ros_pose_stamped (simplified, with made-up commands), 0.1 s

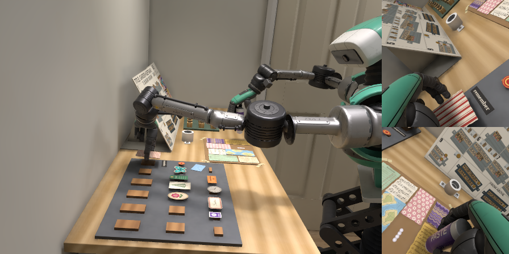R 526 -137 94, -6 -2 -100, 92 39 -6, 24, tips 15 26 124, 24 65 125, 7 64 125, -10 43 56, -22 42 51. L 723 250 50, 9 3 -100, -39 92 -1, 56, tips 15 -9 124, 24 -80 125, 6 -79 126, -10 -40 64, -21 -39 59. Base. Camera 220 1129 440, 36 -89 -28, -92 -39 6
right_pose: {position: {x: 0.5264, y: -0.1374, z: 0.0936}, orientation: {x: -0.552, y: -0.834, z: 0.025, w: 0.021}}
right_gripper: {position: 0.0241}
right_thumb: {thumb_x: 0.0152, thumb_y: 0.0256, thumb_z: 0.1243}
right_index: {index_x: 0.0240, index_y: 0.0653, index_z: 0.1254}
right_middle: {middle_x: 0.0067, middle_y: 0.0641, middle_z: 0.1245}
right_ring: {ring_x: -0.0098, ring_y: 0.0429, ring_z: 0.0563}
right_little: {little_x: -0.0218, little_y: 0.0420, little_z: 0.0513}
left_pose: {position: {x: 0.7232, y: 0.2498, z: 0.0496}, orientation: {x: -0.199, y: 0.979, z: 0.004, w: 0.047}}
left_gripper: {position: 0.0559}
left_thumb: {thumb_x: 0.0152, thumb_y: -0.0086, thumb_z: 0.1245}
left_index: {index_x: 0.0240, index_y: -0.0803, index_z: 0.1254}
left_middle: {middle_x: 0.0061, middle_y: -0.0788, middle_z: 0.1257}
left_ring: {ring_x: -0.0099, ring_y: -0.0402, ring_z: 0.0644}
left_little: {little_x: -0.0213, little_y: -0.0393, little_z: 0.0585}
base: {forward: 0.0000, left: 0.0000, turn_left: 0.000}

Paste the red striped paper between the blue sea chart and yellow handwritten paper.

right_gripper: {position: 0.0090}
right_thumb: {thumb_x: 0.0162, thumb_y: 0.0396, thumb_z: 0.1213}
right_index: {index_x: 0.0229, index_y: 0.0573, index_z: 0.1234}
right_middle: {middle_x: 0.0057, middle_y: 0.0591, middle_z: 0.1235}
right_ring: {ring_x: -0.0099, ring_y: 0.0430, ring_z: 0.0561}
right_little: {little_x: -0.0215, little_y: 0.0417, little_z: 0.0518}
left_pose: {position: {x: 0.7226, y: 0.2501, z: 0.0531}, orientation: {x: -0.199, y: 0.979, z: 0.005, w: 0.047}}
left_gripper: {position: 0.0539}
left_thumb: {thumb_x: 0.0151, thumb_y: -0.0101, thumb_z: 0.1245}
left_index: {index_x: 0.0240, index_y: -0.0801, index_z: 0.1253}
left_middle: {middle_x: 0.0061, middle_y: -0.0773, middle_z: 0.1255}
left_ring: {ring_x: -0.0100, ring_y: -0.0402, ring_z: 0.0648}
left_little: {little_x: -0.0212, little_y: -0.0392, little_z: 0.0588}
